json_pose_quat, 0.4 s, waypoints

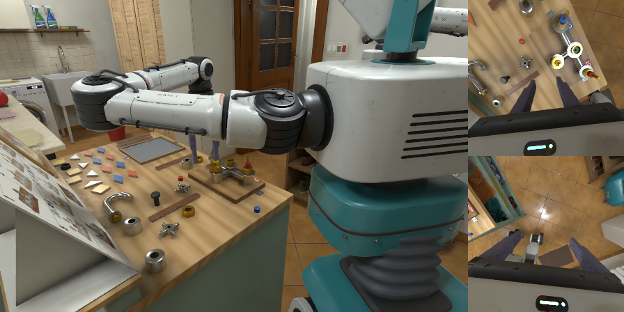R 383 -216 260, 0 0 -100, 0 -100 0, 128. L 371 346 137, 0 0 -100, 15 -99 0, 54. Base. Camera -369 389 481, 89 -16 -42, -18 -98 -2
{"right": {"position": [0.383, -0.216, 0.260], "rotation": [0.000, -1.000, 0.000, 0.000], "gripper": 0.128}, "left": {"position": [0.371, 0.346, 0.137], "rotation": [0.000, 0.997, 0.076, 0.001], "gripper": 0.054}, "base": [0.000, 0.000, 0.000]}

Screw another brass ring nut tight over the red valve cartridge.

{"right": {"position": [0.384, -0.216, 0.260]}, "left": {"position": [0.280, 0.411, 0.046], "rotation": [0.002, 0.971, 0.237, -0.001]}}
